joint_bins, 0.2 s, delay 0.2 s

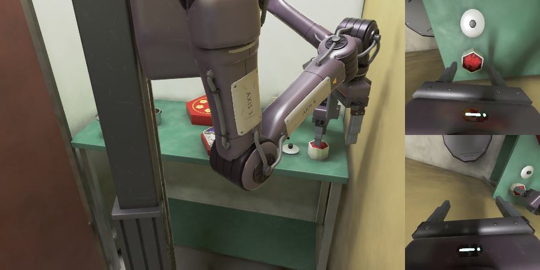R joints 5 -5 -38 108 -4 -115 41, 375 24 249, 0 0 -100, 0 100 0, 110. L joints 57 48 -93 85 -60 -19 91, 434 263 75, 0 0 -100, 51 86 0, 72. Torso joints 917. Base. Camera 37 -652 642, 2 87 -50, 100 -5 -5

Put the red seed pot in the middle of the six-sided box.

128 128 128 128 128 128 128 255 124 124 127 120 133 128 124 167 128 128 128 128
